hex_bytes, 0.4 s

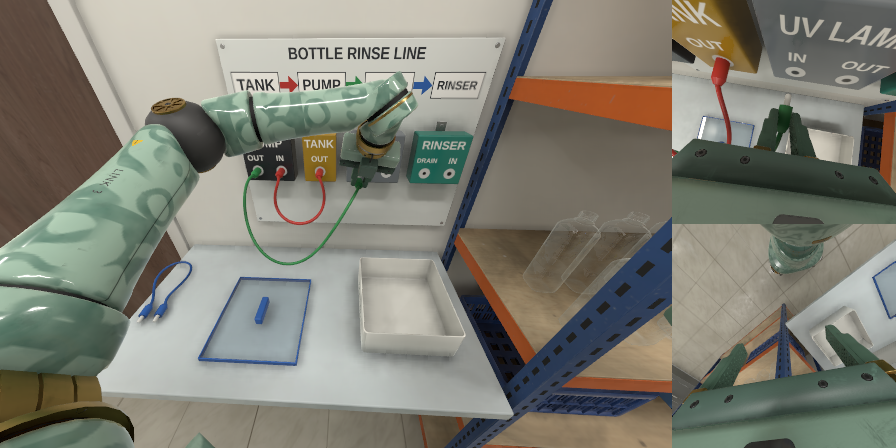R 257 116 47, 0 100 0, -88 0 48, 110. L 56 223 506, -10 84 54, 99 16 -6, 17. Base. Head 29 34. Camera 1389, 0 57 82, 100 0 0

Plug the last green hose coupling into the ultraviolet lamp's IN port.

8008008008008008000008008047FB7EA8037EFFFD800800800800800
